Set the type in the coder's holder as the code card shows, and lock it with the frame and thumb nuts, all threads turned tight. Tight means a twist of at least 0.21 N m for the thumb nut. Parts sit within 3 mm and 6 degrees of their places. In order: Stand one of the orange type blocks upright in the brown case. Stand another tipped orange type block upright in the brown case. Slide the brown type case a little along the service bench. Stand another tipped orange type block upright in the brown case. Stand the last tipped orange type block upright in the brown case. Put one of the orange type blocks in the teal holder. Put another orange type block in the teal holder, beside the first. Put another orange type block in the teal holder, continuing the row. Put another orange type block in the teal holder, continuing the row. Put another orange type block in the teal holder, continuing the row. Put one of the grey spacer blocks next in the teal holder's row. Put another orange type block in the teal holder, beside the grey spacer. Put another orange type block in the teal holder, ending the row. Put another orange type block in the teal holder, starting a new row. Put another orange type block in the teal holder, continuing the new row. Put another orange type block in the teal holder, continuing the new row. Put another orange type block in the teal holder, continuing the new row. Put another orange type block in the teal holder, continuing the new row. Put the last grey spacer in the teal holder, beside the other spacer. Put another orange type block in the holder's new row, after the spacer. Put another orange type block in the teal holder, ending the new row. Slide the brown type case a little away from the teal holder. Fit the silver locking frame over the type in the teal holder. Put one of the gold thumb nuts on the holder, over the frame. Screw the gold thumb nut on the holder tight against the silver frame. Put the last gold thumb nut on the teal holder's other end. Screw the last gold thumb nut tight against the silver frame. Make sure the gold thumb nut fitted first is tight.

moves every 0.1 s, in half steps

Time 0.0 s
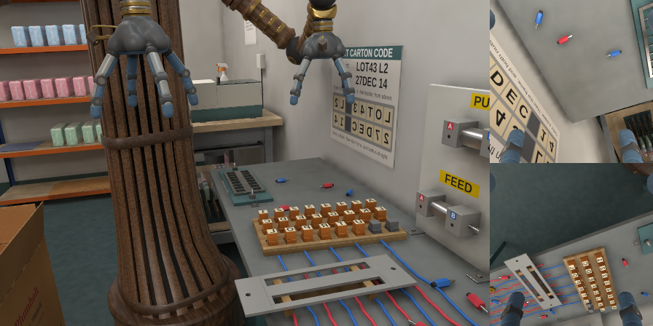C517 R445526453500600500583500556195t500390679i609500679m500609679r391500679e341463460 L556536530500600500417500444196t500610679i610500679m500390679r390500679e553503628

R499498502 L499498502
B501498502
B503493506
B506487513
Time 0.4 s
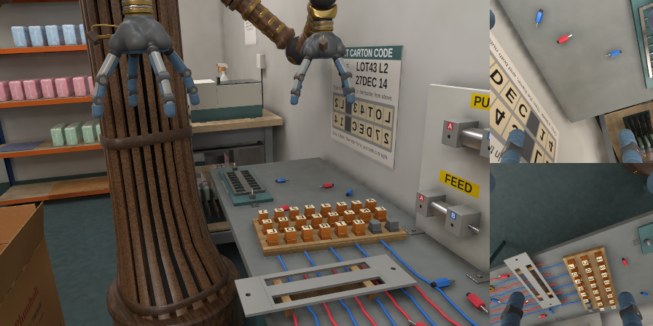C517 R446526452500600500582500557195t500390679i609500679m500609679r391500679e341463458 L556536531500600500418500443196t500610679i610500679m500390679r390500679e552503627

B508481520
B511474526
B514467531
B518462537
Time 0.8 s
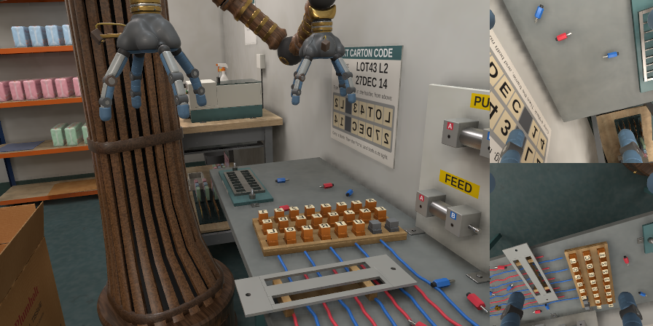C517 R452526444500600500577500564195t500390679i609500679m500609679r391500679e347463444 L555536532500600500423500436196t500610679i610500679m500390679r390500679e544503628

B520458543
B522453547
B524449551
B526445555
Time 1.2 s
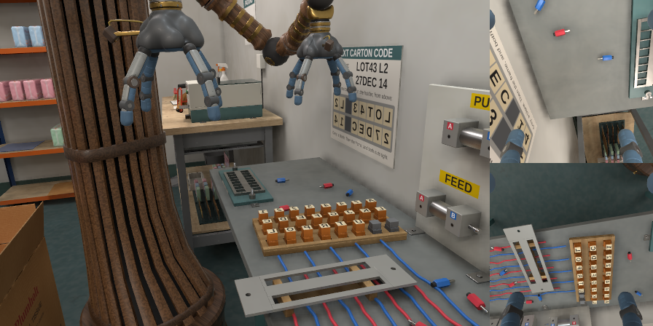C517 R466526432500600500567500575195t500390679i609500679m500609679r391500679e361463417 L554536534500600500433500425196t500610679i610500679m500390679r390500679e529503628

B528442559
B529440561
B530438563
L498500501 B531437564
